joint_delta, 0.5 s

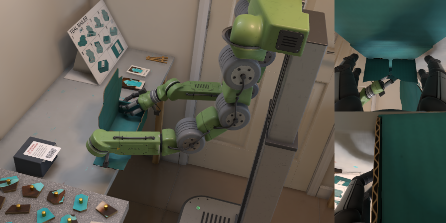R joints -22 -24 22 96 -11 -49 -48, 539 -86 38, 83 4 -56, -5 100 0, 16, tips 18 -16 146, 18 17 146, -18 15 147, -18 -16 147. L joints 18 -3 39 53 92 -126 -147, 493 141 27, 3 -75 -66, 100 5 0, 126, tips 19 83 142, 18 -78 144, -18 -78 144, -18 78 144. Torso joints 731. Base. Camera 62 1290 1135, 16 -78 -61, -96 -26 7

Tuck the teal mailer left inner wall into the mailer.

R502511486480484525505488t500502500i500491500m500495500r500504499 L519464554558422455549500t500491505i500509504m500508504r500493504 B500500500
